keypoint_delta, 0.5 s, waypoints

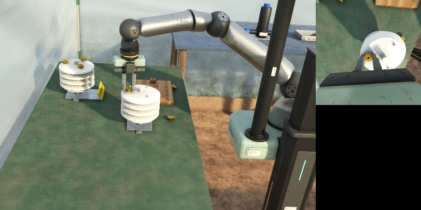R -73 613 1275, 0 100 0, 98 0 18, 22. Base. Camera 774, 3 47 88, 100 -6 0

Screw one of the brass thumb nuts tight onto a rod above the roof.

R500500500528500521471500475 B500500500
